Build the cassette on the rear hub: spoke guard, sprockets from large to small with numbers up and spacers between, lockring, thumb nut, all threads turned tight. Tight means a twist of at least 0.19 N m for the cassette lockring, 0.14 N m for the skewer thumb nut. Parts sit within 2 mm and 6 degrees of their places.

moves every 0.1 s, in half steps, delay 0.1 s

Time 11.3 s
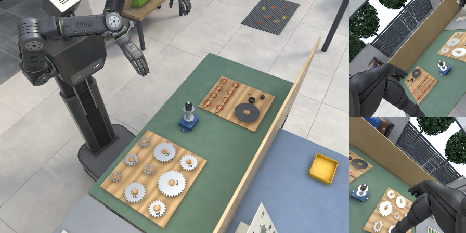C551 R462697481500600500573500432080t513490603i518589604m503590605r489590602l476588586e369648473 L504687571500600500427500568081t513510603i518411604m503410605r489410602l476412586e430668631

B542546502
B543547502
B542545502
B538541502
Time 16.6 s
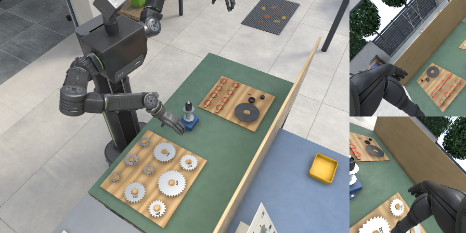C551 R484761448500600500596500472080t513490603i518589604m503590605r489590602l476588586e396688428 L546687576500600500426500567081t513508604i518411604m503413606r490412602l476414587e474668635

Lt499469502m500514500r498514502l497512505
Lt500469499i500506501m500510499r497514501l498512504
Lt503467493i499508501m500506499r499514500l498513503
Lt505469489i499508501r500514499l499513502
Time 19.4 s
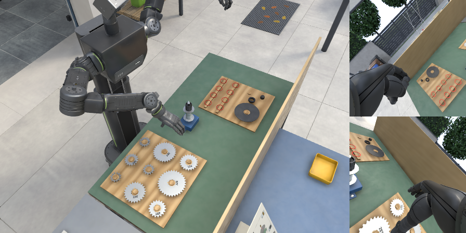C551 R484761448500600500596500472080t513490603i518589604m503590605r489590602l476588586e396688428 L546687576500600500426500567000t518440588i518431605m503430605r493477565l485476570e474668636

Lr499499497l502500496
Lr500498497l502500496
Lr500498497l501500496
Lr500498497l501500496
Lr499498497l501500496
Ll501499496
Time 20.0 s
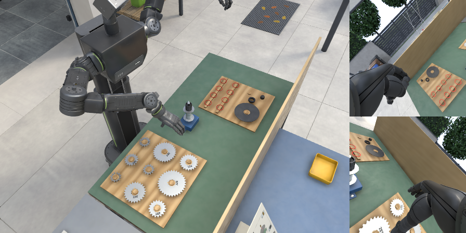C551 R484761448500600500596500472080t513490603i518589604m503590605r489590602l476588586e396688428 L546687576500600500426500567000t518440588i518431605m503430605r492473557l484475561e474668636

Ll501499497
Ll501499497
Ll501499496
L496500502498498501500
L502506508493494504500l501499497
L511516517486484512500l501499497e511520512
L525534530473472521500l501499497e520538521
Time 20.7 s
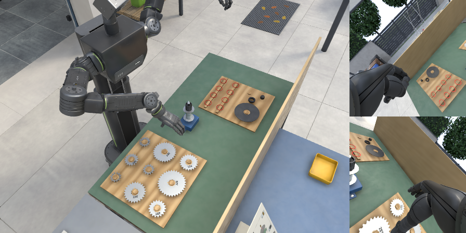C551 R484761448500600500596500472080t513490603i518589604m503590605r489590602l476588586e396688428 L546687576499600498425500566000t518440588i518431605m503430605r492473556l484474557e474669636

L540556540462458534500l501499497e531558529
L553580544450446547500l501498497e541580535
L564606539444436561500e554598533
L571634523440428575500l500498497e568612525
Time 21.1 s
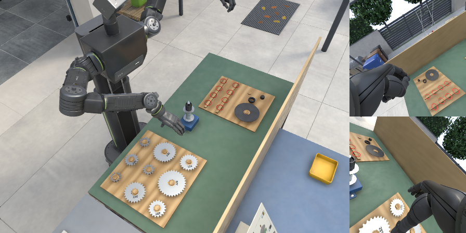C551 R484761448500600500596500472080t513490603i518589604m503590605r489590602l476588586e396688428 L552696582483595474412497547000t518440588i518431605m503430605r492472556l484473553e480680642

L573660497443424589500e579622512
L573680463447424601500e592628494
L568692423458426609500e607630470
L559698385472428613500l501500500e617624447
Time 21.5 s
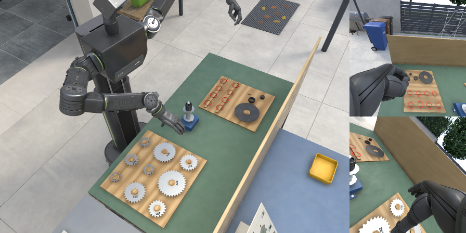C551 R484761448500600500596500472080t513490603i518589604m503590605r489590602l476588586e396688428 L563720580461566435409461516000t518440588i518431605m503430605r492473557l483471551e494700642

L545694351487432611500e620602420
L529680330505436606500e619582396
Re503500501 L516662322522440597500e615554380
L508640328537440582500e606530368
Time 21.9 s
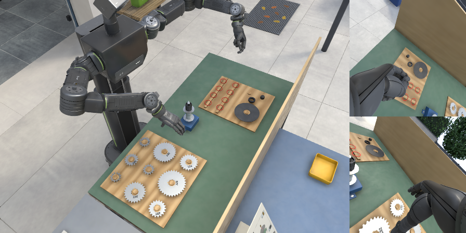C551 R484761448500600500596500472080t513490603i518589604m503590605r489590602l476588586e396688428 L572753554459532415453412490000t518440588i518431605m503430605r492473557l483471551e512715628

Re503500501 L506610345548442565500e593498360
Re503500501 L510582370559442546500e578472361
L519554399560442527500e560452366
L528528429558442512500e544440379
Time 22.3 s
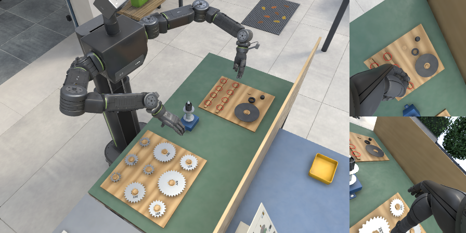C551 R484761448500600500596500472080t513490603i518589604m503590605r489590602l476588586e396688428 L573768533471541414487409461000t518440588i518431605m503430605r492473557l483471551e525713607

L536506453554444499500e529436394
L540490472547448491500e519440408
L540480485538456486500e510446425
L533476494529466487500e505456441
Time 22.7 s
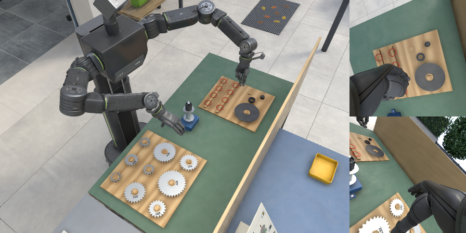C551 R484761448500600500596500472080t513490603i518589604m503590605r489590602l476588586e396688428 L580771525494564424504424435000t518440588i518431605m503430605r492473557l483471551e529704593

L524478498518476488500e502466458
Le502482474
L504492500
hold
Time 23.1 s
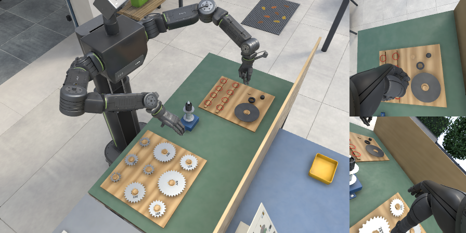C551 R484761448500600500596500472080t513490603i518589604m503590605r489590602l476588586e396688428 L584768525508572431508430429000t518440588i518431605m503430605r492473557l483471551e529700588

hold
hold
L498510501
L498526501e505528497
L496548502e509542495
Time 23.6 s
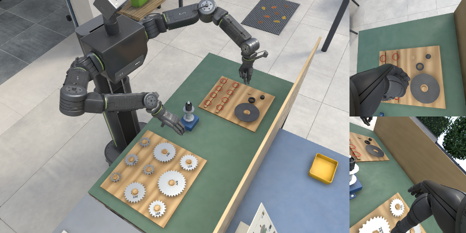C551 R484761448500600500596500472080t513490603i518589604m503590605r489590602l476588586e396688428 L585769525508572431508430429000t518440588i518431605m503430605r492473557l483471551e529701588

L496568502e510552493
L496588502
L496602502500500500500
L496602500
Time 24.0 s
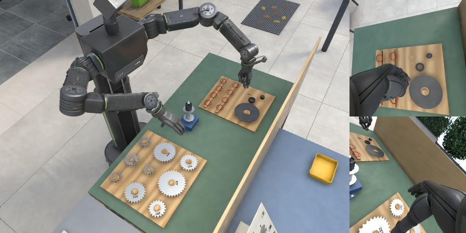C551 R484761448500600500596500472080t513490603i518589604m503590605r489590602l476588586e396688428 L585780525508572431508431429000t518440588i518431605m503430605r492473557l483471551e531709587

L496594500
L496576502
L496556502
L496534502
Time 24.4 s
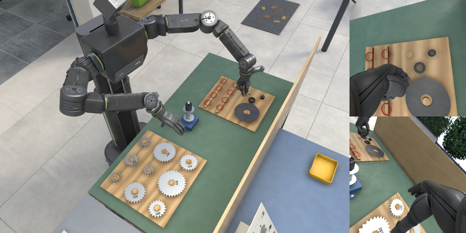C551 R484761448500600500596500472080t513490603i518589604m503590605r489590602l476588586e396688428 L585795525508572431509431428000t518440588i518431605m503430605r492473557l483471551e531716584

hold
hold
hold
hold
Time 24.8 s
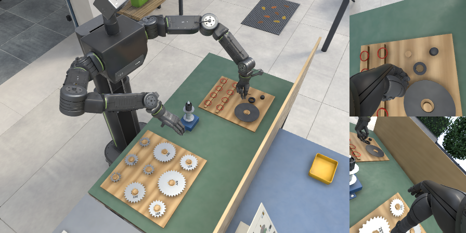C551 R484761448500600500596500472080t513490603i518589604m503590605r489590602l476588586e396688428 L585798525508572431509431429000t518440588i518431605m503430605r492473557l483471551e531717583

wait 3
L500508496
L500518491
L502528487
L502532487
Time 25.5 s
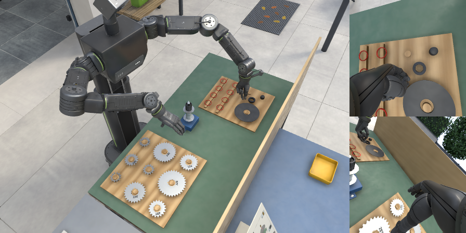C551 R484761448500600500596500472080t513490603i518589604m503590605r489590602l476588586e396688428 L585800524508572431509431429000t518440588i518431605m503430605r492473557l483471551e531719581

L502530490
L499524494
L497516499
hold
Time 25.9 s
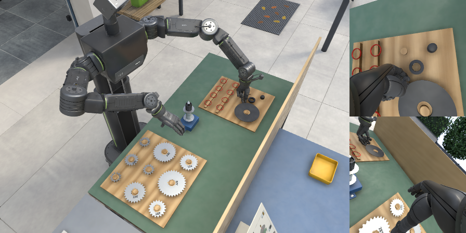C551 R484761448500600500596500472080t513490603i518589604m503590605r489590602l476588586e396688428 L586805523508572431509431428000t518440588i518431605m503431605r492473557l483471551e531722578

L497504499m500498501
Lm499496502
Li500500501m499493502
Lm499492501
